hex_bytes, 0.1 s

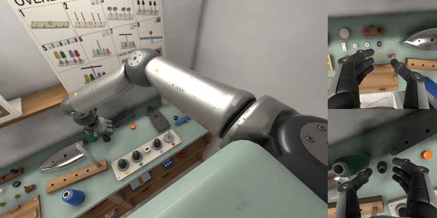R -316 672 387, -8 96 26, 95 -1 31, 48, tips 0 -33 145, 23 32 146, 0 32 147, -23 32 146. L -641 602 114, -12 95 27, 91 0 41, 39, tips 0 29 145, 23 -28 146, 0 -28 146, -23 -28 147. Base. Camera 753, 0 78 63, 100 0 0

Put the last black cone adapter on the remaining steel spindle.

7D0801856800800800A098008008008008008008007F4800800800800800800800800800800AE9800800800800800800800800800800800800800800800
